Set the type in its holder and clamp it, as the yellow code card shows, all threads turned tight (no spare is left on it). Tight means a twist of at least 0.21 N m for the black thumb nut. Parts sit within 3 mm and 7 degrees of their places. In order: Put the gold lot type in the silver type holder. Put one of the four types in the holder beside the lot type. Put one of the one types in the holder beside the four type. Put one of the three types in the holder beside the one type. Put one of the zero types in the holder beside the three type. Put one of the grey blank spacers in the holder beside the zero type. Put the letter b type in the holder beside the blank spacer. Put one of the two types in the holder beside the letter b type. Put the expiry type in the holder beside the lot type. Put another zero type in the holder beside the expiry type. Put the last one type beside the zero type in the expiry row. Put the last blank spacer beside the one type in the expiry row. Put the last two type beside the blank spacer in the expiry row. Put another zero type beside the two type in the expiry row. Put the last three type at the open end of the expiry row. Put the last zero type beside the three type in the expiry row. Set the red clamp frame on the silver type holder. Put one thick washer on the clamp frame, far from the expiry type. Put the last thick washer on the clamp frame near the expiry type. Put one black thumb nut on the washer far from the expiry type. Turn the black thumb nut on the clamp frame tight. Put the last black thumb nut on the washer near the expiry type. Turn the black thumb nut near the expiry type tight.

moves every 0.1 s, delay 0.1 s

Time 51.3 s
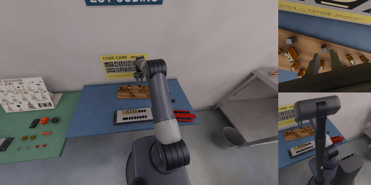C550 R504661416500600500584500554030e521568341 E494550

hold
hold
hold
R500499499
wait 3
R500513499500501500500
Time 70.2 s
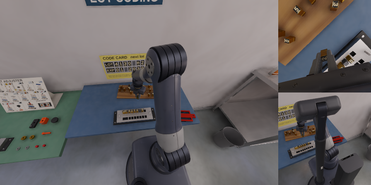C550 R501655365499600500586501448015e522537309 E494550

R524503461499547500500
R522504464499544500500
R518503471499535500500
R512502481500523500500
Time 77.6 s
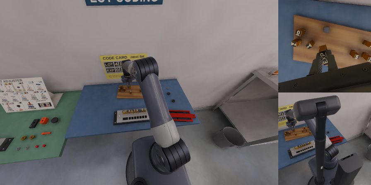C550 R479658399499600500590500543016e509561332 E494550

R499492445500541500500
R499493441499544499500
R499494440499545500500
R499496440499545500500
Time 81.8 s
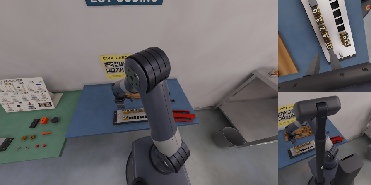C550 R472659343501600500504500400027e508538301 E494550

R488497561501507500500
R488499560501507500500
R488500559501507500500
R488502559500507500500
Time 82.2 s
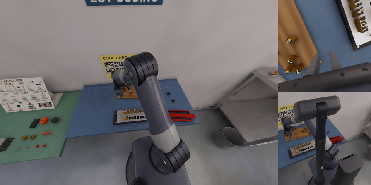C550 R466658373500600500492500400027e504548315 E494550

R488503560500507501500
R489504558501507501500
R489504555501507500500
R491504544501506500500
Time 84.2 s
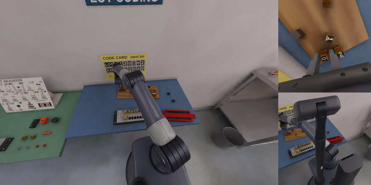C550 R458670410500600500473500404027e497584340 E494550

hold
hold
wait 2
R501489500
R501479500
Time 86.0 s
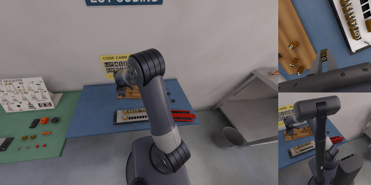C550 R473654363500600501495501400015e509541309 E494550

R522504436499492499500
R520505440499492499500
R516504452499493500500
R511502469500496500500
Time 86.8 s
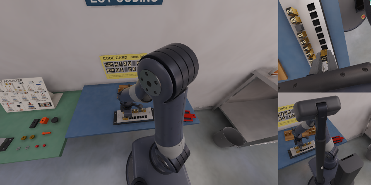C550 R484657327501600501511501401015e517531290 E494550

hold
R501500500
hold
R501505500
R501515499500500499500
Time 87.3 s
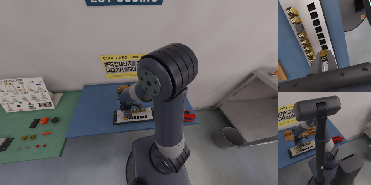C550 R485657327501600500511500401015e517531290 E494550

R501520499
R501517500
R501511500501501500500
R501508500
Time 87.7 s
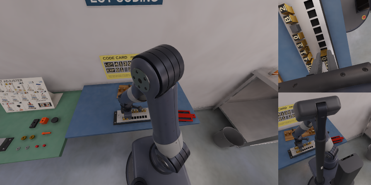C550 R485664327502600500511500401015e513534295 E494550

R501508500
R501509500
R501507500
hold
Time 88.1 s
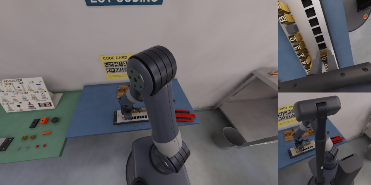C550 R485668327502600501511501401015e510535297 E494550

R501500499
hold
hold
R501500500500500500510
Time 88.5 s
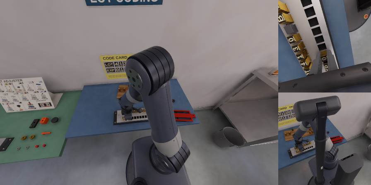C550 R485669327502600501511501401015e509536298 E494550

R501500500500500500509
hold
hold
hold
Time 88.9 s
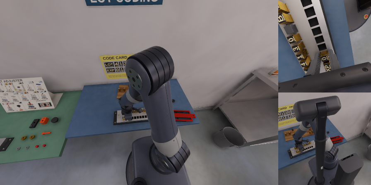C550 R485669327502600501511501401024e509536298 E494550

hold
hold
hold
R500500500
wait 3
R501490500
R501482501500499500500
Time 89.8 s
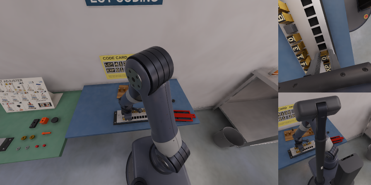C550 R484669327502600501511501401024e509536298 E494550

R500479504500496500500
R498481510499491500506
R494486527499477500500
R490491546499462500500
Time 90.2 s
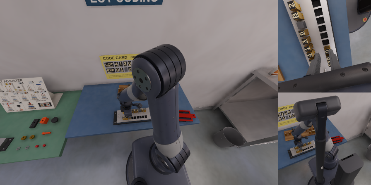C550 R483661331502600500521500402024e514533294 E494550

R487494558499452501500
R486495562499447501500
R486497562500446501500
R486499563500446501500
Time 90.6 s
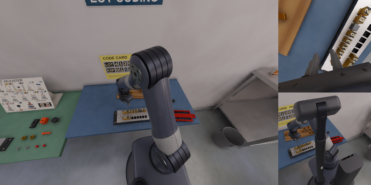C550 R477658356501600500581499441030e511539305 E494550

R486501563500446501500
R486502563500445501500
R486504562501446501500
R486505559501449502500
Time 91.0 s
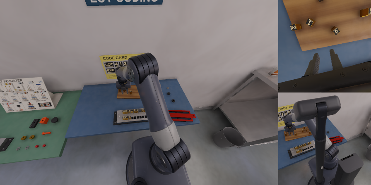C550 R471659383501600500598499518030e506551321 E494550

R489505547501460501500
R493503532501472501500
R497500514501486501500
hold
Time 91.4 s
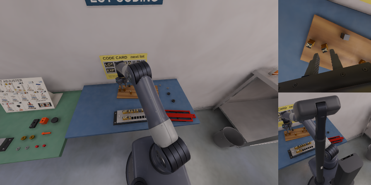C550 R467661401500600500576500565030e503566333 E494550

hold
hold
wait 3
R501498499
hold
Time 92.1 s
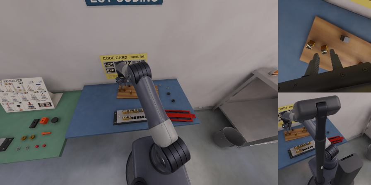C550 R466661401500600500575500566030e503567333 E494550

hold
hold
R501512499500498500500
R501524499500496500500
R500522499
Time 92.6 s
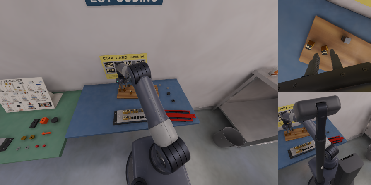C550 R466664401500600500574500568030e502568334 E494550

R500513499
R501506499
hold
R501500499
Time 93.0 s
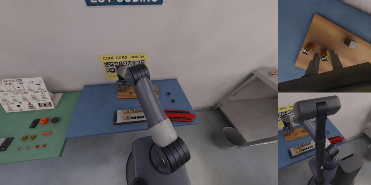C550 R466670401500600500573500569030e501571336 E494550

R501499499500500500470
R501499499
hold
hold
hold
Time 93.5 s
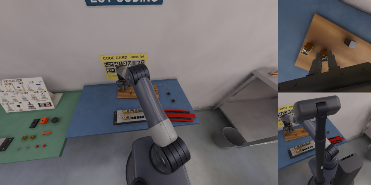C550 R466670401500600500573500569016e501571336 E494550

hold
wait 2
R501490499
R501479499
R501471499
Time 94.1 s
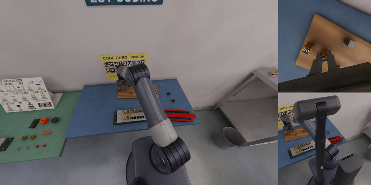C550 R466669401500600500573500569015e501571335 E494550

R502471497500502500500
R505478486500512500500
R509487471500524500500
R514491456500536500500
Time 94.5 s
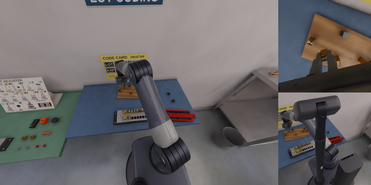C550 R468658397500600500581500559015e503564331 E494550

R517492447499544500500
R519493443499549500500
R519494442499550500500
R519496441500550499500
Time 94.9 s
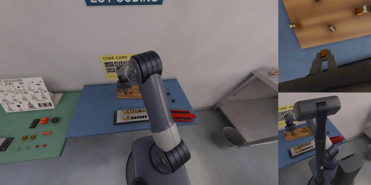C550 R475655375499600501600501497015e508548318 E494550

R519498441499550499500
R519500442499550500500
R519502442499550500500
R519504443499549500500
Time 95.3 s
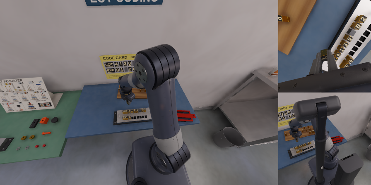C550 R483655350500600501571501430015e514536303 E494550

R518504446499547500500
R514503458500537499500
R509502473500524499500
R505501487499513500500
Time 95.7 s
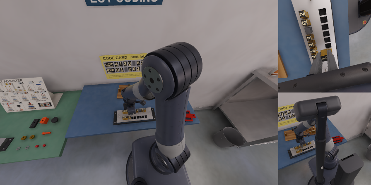C550 R489657330500600501519501402015e519531291 E494550

hold
R501500500
hold
hold
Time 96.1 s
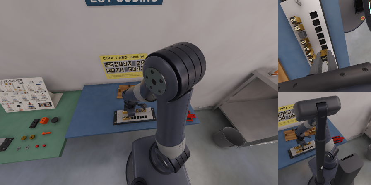C550 R490657328500600500511500401015e520530289 E494550

hold
hold
hold
R501500500
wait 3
R501510500501500500500
R501520499
R500519499
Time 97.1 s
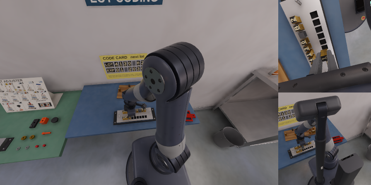C550 R490659328500600500511500401015e519531291 E494550

R500513500
R501509500
R501508500
R501508499
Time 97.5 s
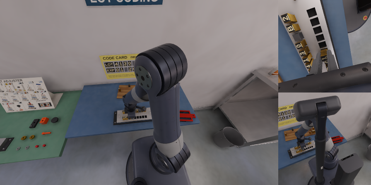C550 R490666328500600501512501401015e515533296 E494550

R501508499
R501505500
hold
hold
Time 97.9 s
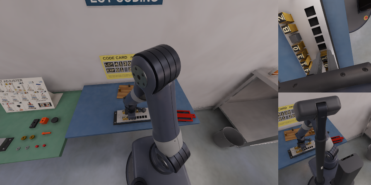C550 R490669328500600501512501401015e513535298 E494550

R501501500500500500510
R501501500500500500509
hold
hold
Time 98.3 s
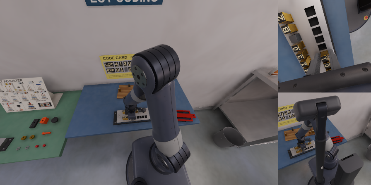C550 R490669328500600501512501401025e513535299 E494550

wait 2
R501490500
R501482500
R500479504500498500500
R499482511500494500506
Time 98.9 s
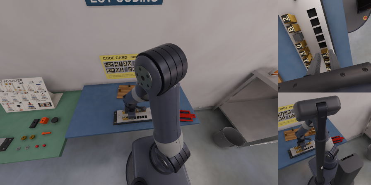C550 R490665328500600501512501401024e515533296 E494550

R496487528500485500500
R494492545500476500500
R493495557500471500500
R492495562500468500500
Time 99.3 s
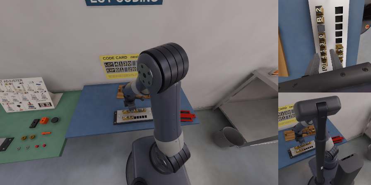C550 R488659343500600501537500407030e516534298 E494550

R492496564500466500500
R492497563500466500500
R492499562501467500500
R492500562501467501500
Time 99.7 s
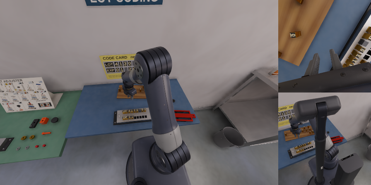C550 R484658367500600500573500432030e513542313 E494550

R492502564501466501500
R492503563501467501500
R492504562501467500500
R492504559501468500500
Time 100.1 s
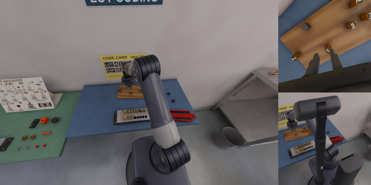C550 R480659398500600500598500481030e510557328 E494550

R494504545501475500500
R496502530501484501500
R498500515501492501500
hold
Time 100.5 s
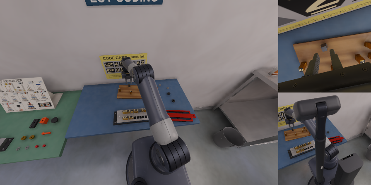C550 R477661415500600500599500514030e508575340 E494550

hold
R501498499
hold
hold
hold
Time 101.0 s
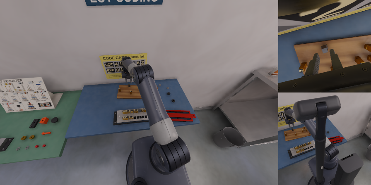C550 R477661416500600500599500515030e508576341 E494550

R501498499
hold
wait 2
R501512499500497500500
R501524499500495500500
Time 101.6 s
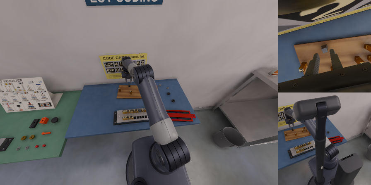C550 R477661416500600501599500515030e508576341 E494550

R501523499
R501514499
R501506499
R501503499
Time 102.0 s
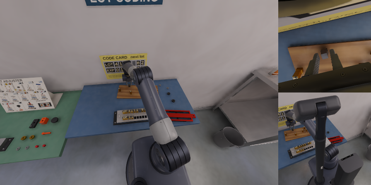C550 R477669416500600500598500519030e507579343 E494550

hold
hold
R501499499500500500470
hold
hold
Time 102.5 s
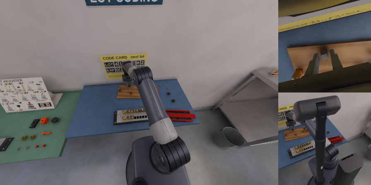C550 R477670416500600500598500519030e507580343 E494550

hold
hold
hold
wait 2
R501489499
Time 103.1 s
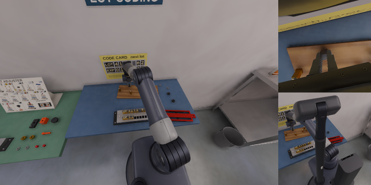C550 R477670416500600500598500519015e507580343 E494550

R501479499
R501471499
R501471497500498500500
R504478485500493500500
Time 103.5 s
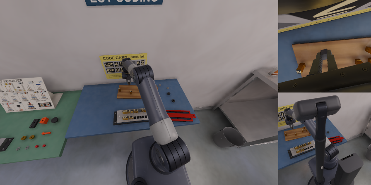C550 R477661415500600500598500519015e507577341 E494550

R506487471500486500500
R509492456500479500500
R511493446500474500500
R512493442500473500500
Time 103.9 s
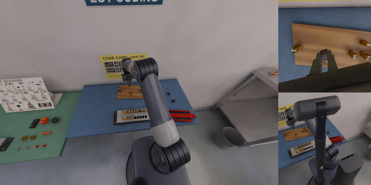C550 R480656401500600501591500543015e510563333 E494550

R513494440500472500500
R513496441499471499500
R512497441499472499500
R512499442499472500500
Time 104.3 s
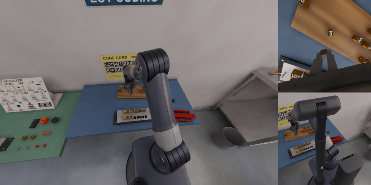C550 R485655376501600501564499577015e513546318 E494550

R512500442499472500500
R512501441499472500500
R512502441499472500500
R512503442499472499500
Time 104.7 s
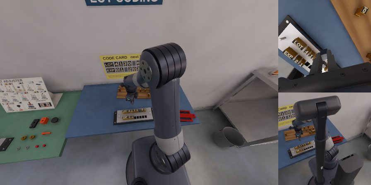C550 R489655354500600501532499595015e518535303 E494550

R512504445500473499500
R510503458500479500500
R507502472499486500500
R503501487499494500500
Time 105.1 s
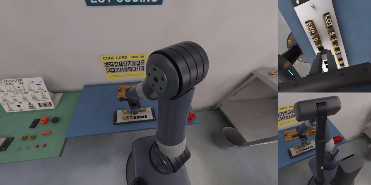C550 R494657331501600501492499600015e521530291 E494550

R501500496
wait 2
R501499500500500500500
R501501500
R501510500
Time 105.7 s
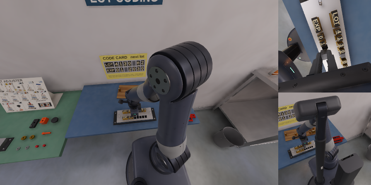C550 R495657328501600501489500599015e522529289 E494550

R501520500501501500500
R501519500
R500514500
R500509499
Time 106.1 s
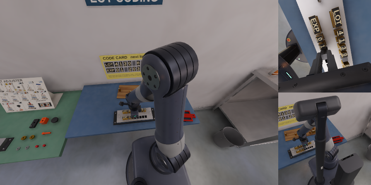C550 R495664328501600501489499599015e518532294 E494550

R501508499
R501508500
R501508500
R501505500
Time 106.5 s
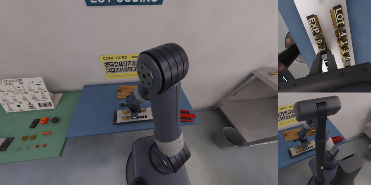C550 R495667328501600501489499599015e516534298 E494550

hold
hold
R501500499500500499510
R501500499500500499509
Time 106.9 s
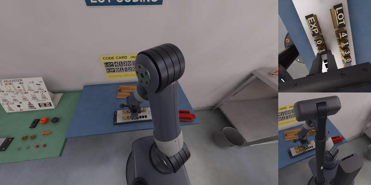C550 R495669329501600501489499599015e515534299 E494550

hold
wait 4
R501500500
R501501501
hold
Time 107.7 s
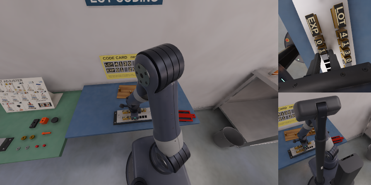C550 R495669328502600501489499599024e515534299 E494550

hold
hold
R500490499
R500482500
